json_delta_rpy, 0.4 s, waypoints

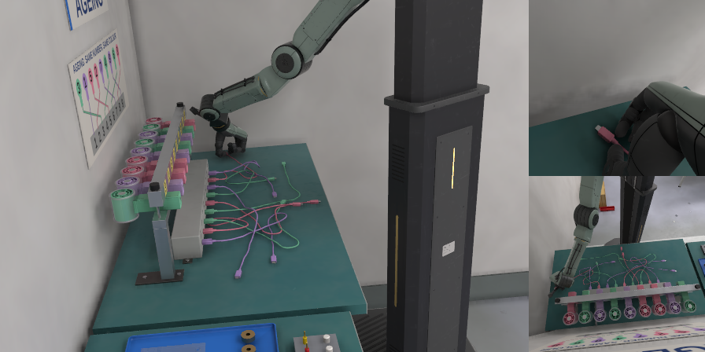R 671 194 0, 25 9 -96, 21 -98 -4, 4, tips 22 39 129, 24 73 130, 8 52 89, -13 48 80. Base. Camera -1086 1090 713, 80 -47 -38, -53 -84 -7

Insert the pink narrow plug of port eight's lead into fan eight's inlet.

{"arm": {"position": {"x": -0.8, "y": -0.5, "z": -5.1}, "grip": 0.02, "thumb": {"thumb_x": 0.2, "thumb_y": 2.7, "thumb_z": -0.4}, "index": {"index_x": 0.1, "index_y": -2.7, "index_z": 0.7}, "middle": {"middle_x": -0.3, "middle_y": 0.3, "middle_z": 0.0}, "ring": {"ring_x": 0.0, "ring_y": -0.2, "ring_z": -0.2}}, "base": {"forward": 0.1, "left": 0.0, "turn_left": 0.0}}
